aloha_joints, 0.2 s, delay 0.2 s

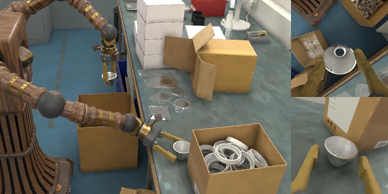R joints 83 40 66 58 6 46 113, 736 -480 32, 83 -50 -26, -52 -86 0, 84. L joints 128 -11 33 73 -23 -58 12, 509 -10 92, 0 0 -100, 50 87 0, 63. Torso joints 257. Camera 463 -1392 870, 13 83 -54, 99 -13 4
[2.235, -0.196, 0.578, 1.272, -0.406, -1.020, 0.209, 0.63, 1.452, 0.692, 1.160, 1.006, 0.096, 0.802, 1.980, 0.84, 0.257]

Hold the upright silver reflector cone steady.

[2.234, -0.196, 0.578, 1.270, -0.405, -1.022, 0.208, 0.59, 1.406, 0.597, 1.165, 0.774, 0.116, 0.675, 1.985, 0.84, 0.257]
